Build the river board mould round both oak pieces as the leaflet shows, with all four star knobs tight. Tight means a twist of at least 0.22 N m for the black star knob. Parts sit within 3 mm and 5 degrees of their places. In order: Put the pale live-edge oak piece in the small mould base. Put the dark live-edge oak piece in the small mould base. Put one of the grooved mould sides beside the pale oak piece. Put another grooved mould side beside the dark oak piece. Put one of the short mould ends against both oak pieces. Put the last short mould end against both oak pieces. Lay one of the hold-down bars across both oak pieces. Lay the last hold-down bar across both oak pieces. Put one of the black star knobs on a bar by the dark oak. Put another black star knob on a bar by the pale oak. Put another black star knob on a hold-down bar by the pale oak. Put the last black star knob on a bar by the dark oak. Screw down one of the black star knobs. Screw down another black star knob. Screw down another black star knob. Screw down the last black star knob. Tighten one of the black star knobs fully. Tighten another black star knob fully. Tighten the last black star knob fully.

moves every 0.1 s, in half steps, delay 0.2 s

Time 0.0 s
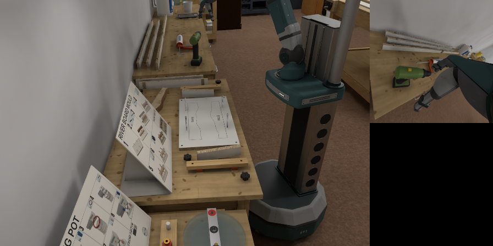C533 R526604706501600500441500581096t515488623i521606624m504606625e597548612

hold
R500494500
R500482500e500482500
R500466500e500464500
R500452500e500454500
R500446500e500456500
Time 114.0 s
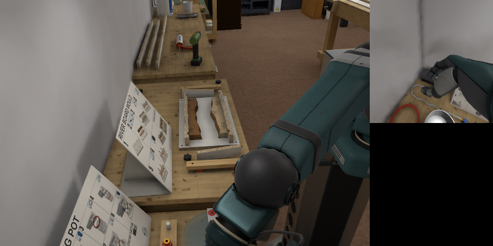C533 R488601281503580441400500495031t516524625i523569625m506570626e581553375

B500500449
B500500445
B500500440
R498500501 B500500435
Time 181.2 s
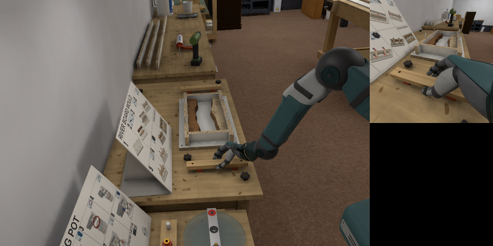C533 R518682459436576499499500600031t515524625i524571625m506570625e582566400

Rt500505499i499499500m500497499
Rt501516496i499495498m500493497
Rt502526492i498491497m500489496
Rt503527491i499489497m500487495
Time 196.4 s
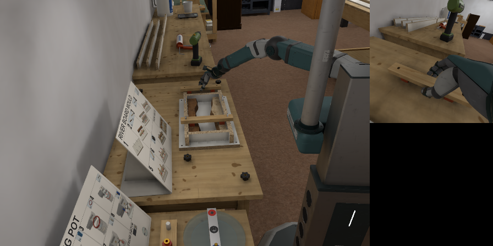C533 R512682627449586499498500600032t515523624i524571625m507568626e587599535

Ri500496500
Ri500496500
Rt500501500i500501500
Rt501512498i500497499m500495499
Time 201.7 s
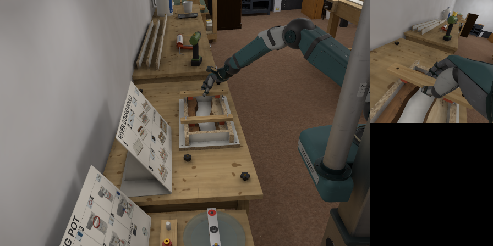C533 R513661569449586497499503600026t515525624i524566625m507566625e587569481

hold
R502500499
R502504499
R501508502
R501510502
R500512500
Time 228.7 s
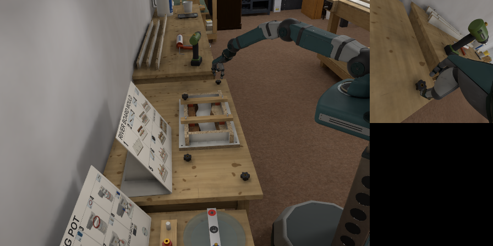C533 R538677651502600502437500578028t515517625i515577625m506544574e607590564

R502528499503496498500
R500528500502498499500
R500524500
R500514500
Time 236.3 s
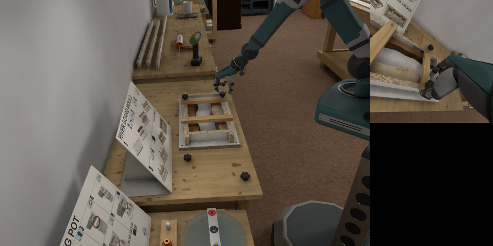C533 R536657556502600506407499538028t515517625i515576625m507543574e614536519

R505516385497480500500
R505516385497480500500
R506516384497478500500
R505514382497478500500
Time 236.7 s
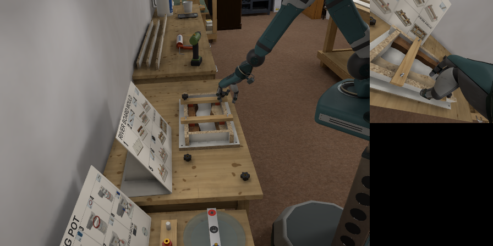C533 R537659533501600506403499524028t515517625i515576625m507543574e614534510

R505514382497476500500
R505514382497476500500
R505514382496476501500
R505516382496476501500
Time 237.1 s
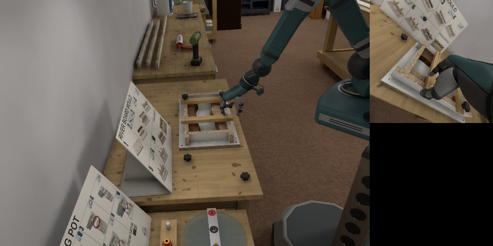C533 R539662510500600505400500507028t515517625i515576625m507543574e612534502

R505516382497476500500
R505516382497474500500
R505514379497476500500
R505514379497476500500
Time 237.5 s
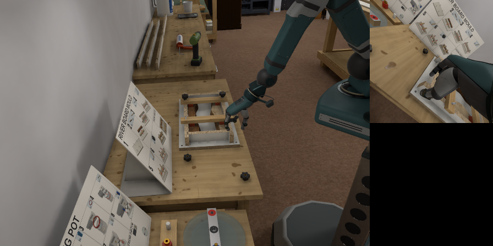C533 R540665486500600503401500490028t515517625i515576625m507543574e610535493

R507516381497476500500
R506518384497478500500
R507522391497480500500
R506526404497482500500
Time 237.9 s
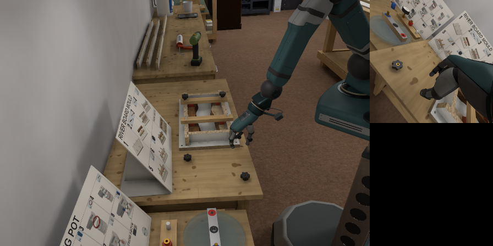C533 R541669462500600502404500472028t515517625i515576625m507543574e607539483

R506528431497488500500
R504528458498494501500
R502518479498496501500
hold
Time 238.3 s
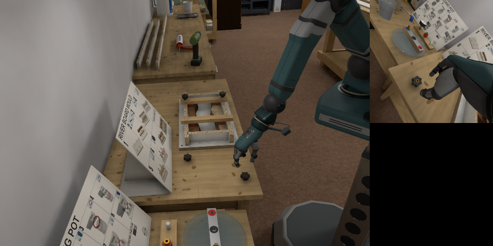C533 R542674446500600501408500462028t515517625i515577625m507543574e604544475

hold
hold
R499514498
R498528497
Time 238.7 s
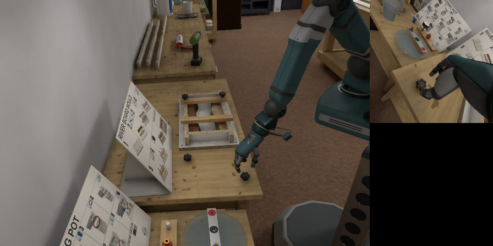C533 R542676444500600500408500460028t515517625i515577625m507543574e603544474

R498532497
R499530498
R500526500
R500520500
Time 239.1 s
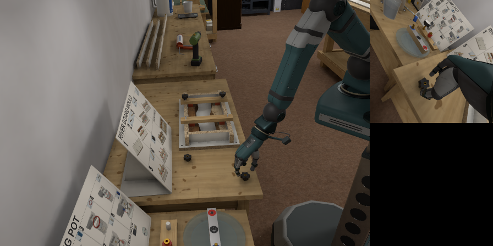C533 R542681443500600500408500460028t515517625i515577625m507543574e599549472

R500512500
hold
hold
Rt500506500i500495500
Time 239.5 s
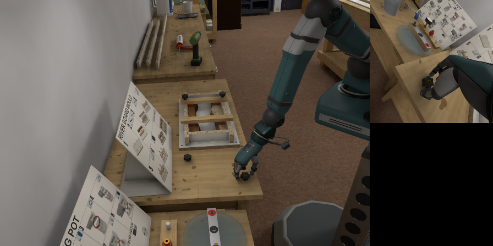C533 R542685443500600500408500460028t515517625i515577625m507543574e597551471

hold
Rt500506500i500495500
Rt500505500i500495500
Rt500505500i500495500
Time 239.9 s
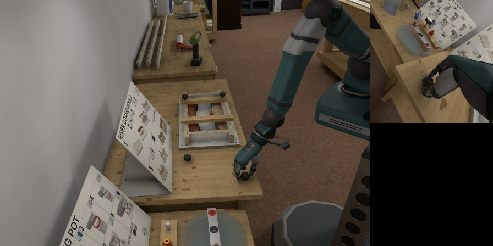C533 R542685443500600500408500460020t515522625i515572625m507543574e597551471

Rt500505500i500495500
Rt500505500i500495500
Rt500502499i500498499
Rt500507498i501493498m500500499
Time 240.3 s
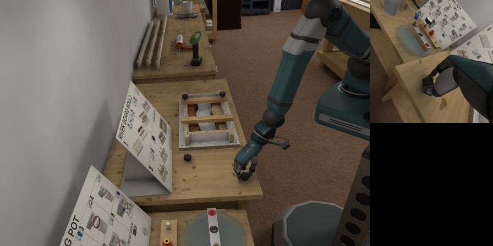C533 R542685443500600500408500460014t515526625i515568626m507543574e597551471

Rt500512497i501489497m500500497
Rt501514497i502487497
Rm500500497
Ri502487497m500500497
Rm500500497
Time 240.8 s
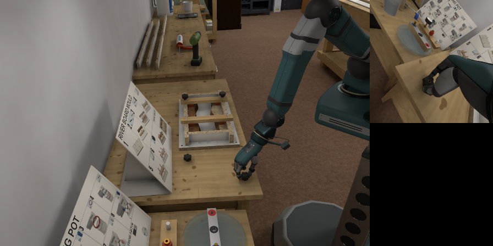C533 R542685443500600500408500460012t515528624i516567625m507543571e597551471

Rm500500497
R501496502
R500482507t501513496m500500497
R500468517500504500500
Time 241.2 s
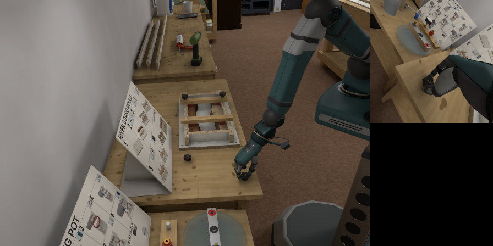C533 R542685443500600500408500460012t515528625i516567625m507543568e598551472

R499458543500510500500
R495454568500514500500m500501498
R494458589500520500500
R490464602500524500500
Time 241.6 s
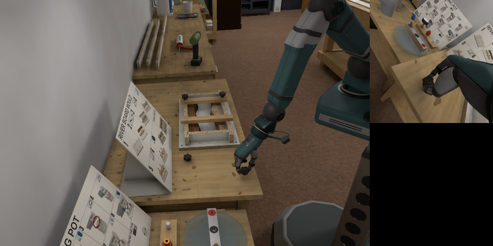C533 R541678450500600500406500465012t515528624i516567626m507543565e602544478

R491468609502524499500m500501498
R490472612502524499500
R491472613502526499500
R491472613500526500500
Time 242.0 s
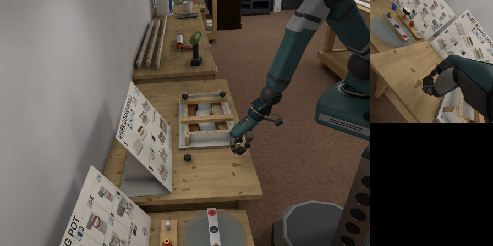C533 R540670470500600500402500481013t515528624i516567626m507545563e606538488

R490472614501526502500
R490472614502526499500
R491474616502526499500
R493474615503526500500
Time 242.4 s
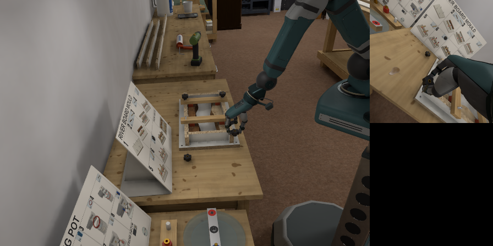C533 R538664493499600500400499500013t515528624i516567626m507545562e611535498

R492478608501522502500
R493484595502520499500
R495494574502516499500
R498504551500510500500
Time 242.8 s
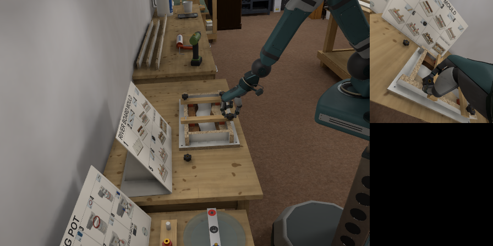C533 R536659515500600500402500518013t515528624i516567626m507545562e614533506

R500506527t502512497
hold
R501500504501500502500
hold
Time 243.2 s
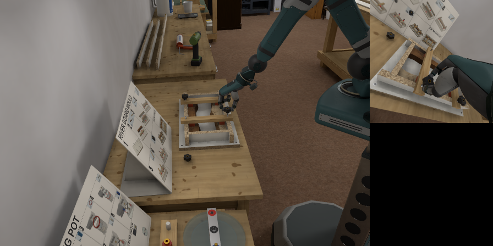C533 R536660523500600500403500524013t516528624i516567626m507545562e613534508

hold
hold
R500504500
R501508502
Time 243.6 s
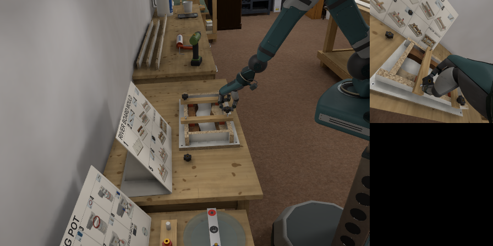C533 R536660524499600500403499524013t516528624i516567626m507545562e613534508

R501510502
R500508500
R500508500
R500510500
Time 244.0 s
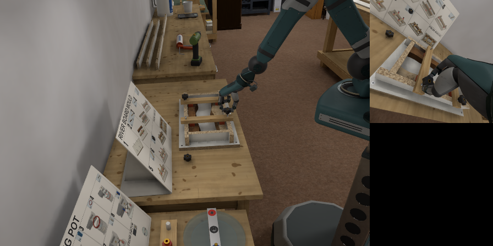C533 R536661524499600500403499524013t516528624i516567626m507545562e612535509

R500510500
R500510500
hold
hold
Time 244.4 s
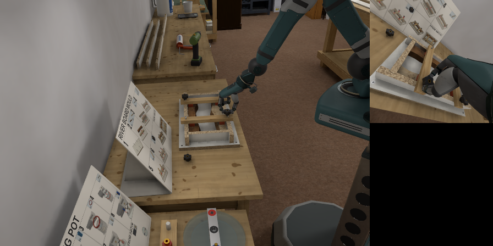C533 R536664524499600500403499524013t517528624i516567625m507545562e610536509

Rt500510498i500490498
Rt500503499i500497499
Rt500499500i500501500
Rt500497500i501503500
Rt500495500i500505500
Rt499492500i500508500m500499505
Rt499494500i499505500m500498507
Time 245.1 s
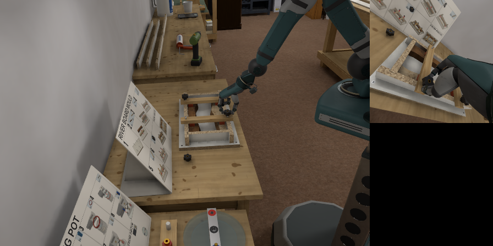C533 R536664524499600500403499524018t516525624i516570626m507545562e610536509

Rt499497500m500499508
R500498500m500500507
R498484497
R494472495500498500500t500498500i500502500m499500503
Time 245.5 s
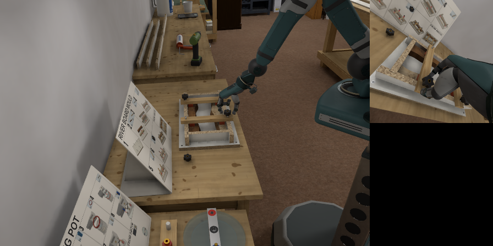C533 R536664524499600500403499524025t515519624i515575626m507543571e610536509

R485470486500496500500
R473476477500494500500m500500501
R458488466500490500500m500500501
R444500454500488500500t500499500
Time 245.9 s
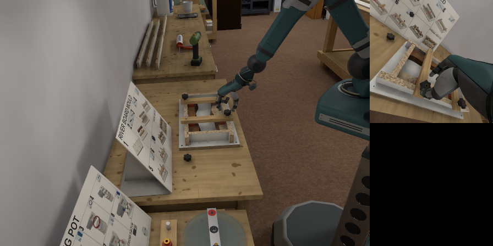C533 R532658521499600500402499521027t515518624i515576626m506543574e612534507

R431512444500486500500
R424522434500484500500
R424526427500484500500
R426526423498486501500
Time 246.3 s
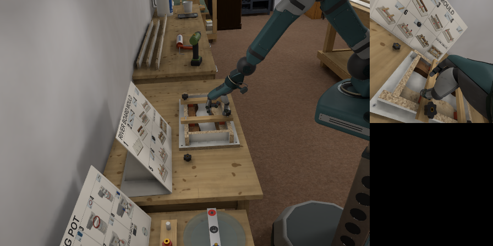C533 R519660510500600501401500511028t515517624i515577626m506543574e604540504

R429524421498486501500
R432524418500484500500
R436524416500484500500
R438526416500486503500
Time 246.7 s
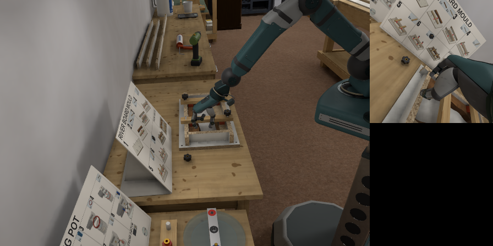C533 R503665494501600500400501500028t515517624i515577626m506543574e593549497

R446530423500488503500
R454532434498490501500
R468532454498494501500
R484530475
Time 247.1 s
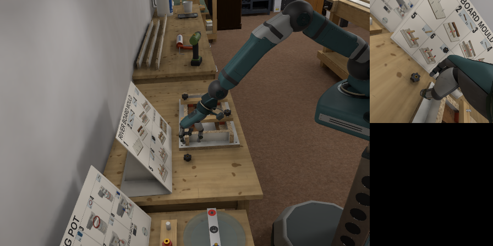C533 R491672478501600500400501491028t515517624i515577626m506543574e585560491

R494518489500498503500
hold
hold
hold
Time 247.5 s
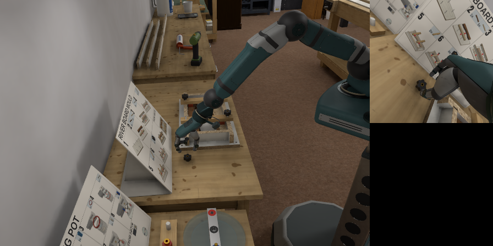C533 R489676475500600500401500489028t515517624i515577626m506543574e583565489

R500504500497504500500
R498508501494510499500
R498514501492512499500
R500518503492512499500
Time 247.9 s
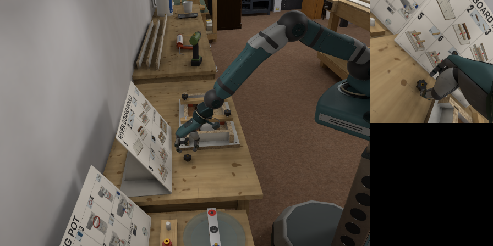C533 R489677475500600498400500492028t515517624i515577626m506543574e583565489

R500524503493508500500
R498528501496504501500
R500528500
R500522500
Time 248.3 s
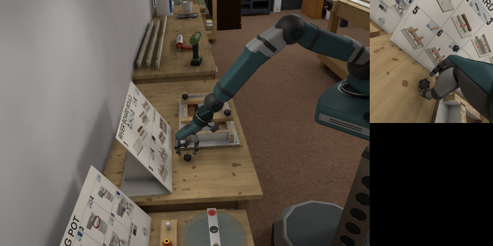C533 R489682475500600493400500498028t515517624i515577626m506543574e581568489

R500512500500500500500
hold
hold
Rt500505500i500494500
